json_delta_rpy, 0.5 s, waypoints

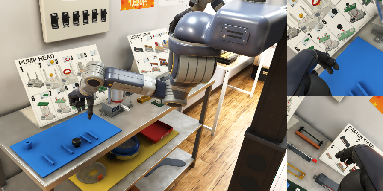R 446 -353 351, 0 0 -100, 100 0 0, 96, tips 15 -12 123, 21 106 124, 4 106 125, -13 107 122, -28 104 102. L 497 218 117, 0 0 -100, -98 22 0, 55, tips 15 -12 125, 24 -82 126, 6 -82 125, -10 -40 66, -21 -39 59. Base. Camera -182 752 643, 53 -71 -46, -78 -63 7

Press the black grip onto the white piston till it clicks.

{"right": {"position": {"x": 0.0, "y": -0.1, "z": 0.1}}, "left": {"position": {"x": -25.0, "y": 66.1, "z": -42.8}, "rotation": {"roll": -0.2, "pitch": 0.1, "yaw": 7.5}, "thumb": {"thumb_x": 0.1, "thumb_y": 0.2, "thumb_z": 0.0}, "index": {"index_x": 0.0, "index_y": -0.2, "index_z": 0.0}, "middle": {"middle_x": 0.0, "middle_y": -0.1, "middle_z": 0.0}, "ring": {"ring_x": -0.1, "ring_y": 0.1, "ring_z": 0.0}, "little": {"little_x": 0.4, "little_y": -0.1, "little_z": -0.3}}, "base": {"forward": -0.1, "left": -0.1, "turn_left": 0.0}}
